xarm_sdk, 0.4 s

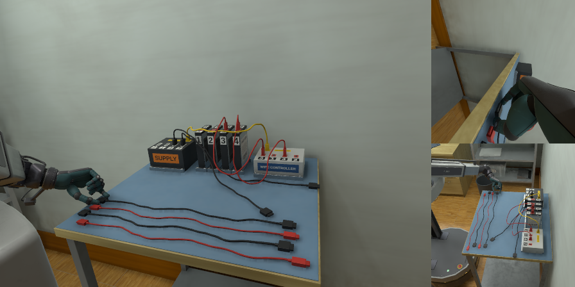R 526 274 11, 5 -80 -60, 100 6 0, 12, tips 14 26 121, 15 69 123, 6 36 87, -9 31 78, -18 32 70. Base. Camera 1 -329 386, 88 35 -31, 34 -94 -9
arm.set_servo_cartesian([525.9, 274.5, 10.9, -179.9, 53.2, 93.5])
arm.set_gripper_position(111)
arm.move_thumb(14.2, 25.5, 121.4)
arm.move_index(15.3, 69.3, 122.6)
arm.move_middle(6.4, 36.2, 86.9)
arm.move_ring(-8.5, 31.4, 78.0)
arm.move_little(-18.0, 32.1, 70.1)
base.move(0.0, 0.0, 0.0)

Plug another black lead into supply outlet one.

arm.set_servo_cartesian([526.1, 266.7, 9.0, -179.9, 53.2, 93.4])
arm.set_gripper_position(0)
arm.move_thumb(16.7, 39.5, 117.4)
arm.move_index(17.2, 57.3, 120.6)
arm.move_middle(6.4, 34.2, 82.9)
arm.move_ring(-8.5, 30.4, 74.0)
arm.move_little(-17.0, 32.1, 67.1)
base.move(0.2, -0.1, 0.0)
